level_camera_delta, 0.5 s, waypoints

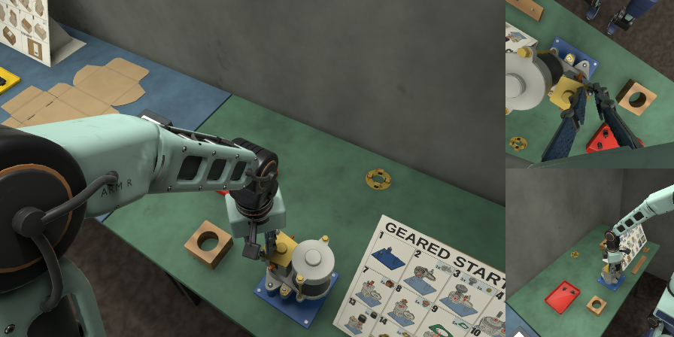R -49 697 325, -1 100 -1, -98 -1 -19, 17. Base. Camera 1719, -8 79 61, 100 10 0

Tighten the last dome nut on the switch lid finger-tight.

R500500500501379501500 B500500500
